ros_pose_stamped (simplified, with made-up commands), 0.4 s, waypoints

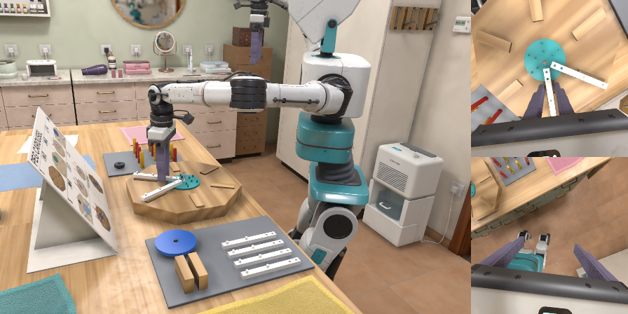R 330 -174 1250, 0 0 -100, 0 -100 0, 128. L 538 326 941, 1 0 -100, -5 100 0, 27. Base. Camera 158 1313 1442, 14 -91 -38, -98 -17 5
right_pose: {position: {x: 0.3295, y: -0.1740, z: 1.2498}, orientation: {x: -1.000, y: 0.000, z: 0.000, w: 0.000}}
right_gripper: {position: 0.1280}
left_pose: {position: {x: 0.5384, y: 0.3265, z: 0.9410}, orientation: {x: -0.026, y: 1.000, z: 0.002, w: 0.003}}
left_gripper: {position: 0.0268}
base: {forward: 0.0000, left: 0.0000, turn_left: 0.000}

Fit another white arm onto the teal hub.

left_pose: {position: {x: 0.5276, y: 0.3334, z: 0.9955}, orientation: {x: -0.026, y: 1.000, z: 0.002, w: 0.004}}
